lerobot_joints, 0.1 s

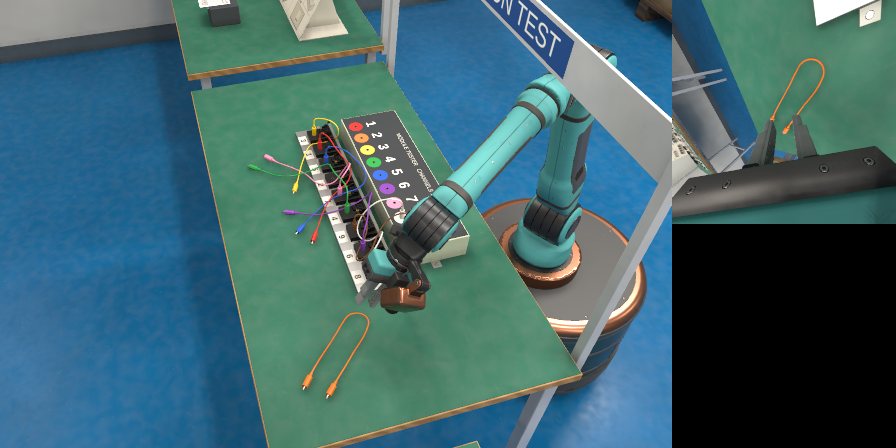R joints -37 10 93 -20 51 -48, 735 434 941, 52 6 -85, -85 -6 -52, 24. Base. Camera 925 1175 1962, -11 -68 -72, -99 17 0
{"j1.pos": -37.0, "j2.pos": 10.5, "j3.pos": 92.8, "j4.pos": -20.3, "j5.pos": 50.7, "j6.pos": -48.1, "grip.pos": 22, "forward.pos": 0.0, "left.pos": 0.0, "turn_left.pos": 0.0}

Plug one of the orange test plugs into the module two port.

{"j1.pos": -33.8, "j2.pos": 15.8, "j3.pos": 87.9, "j4.pos": -5.6, "j5.pos": 47.0, "j6.pos": -45.6, "grip.pos": 22, "forward.pos": 0.0, "left.pos": 0.0, "turn_left.pos": 0.0}
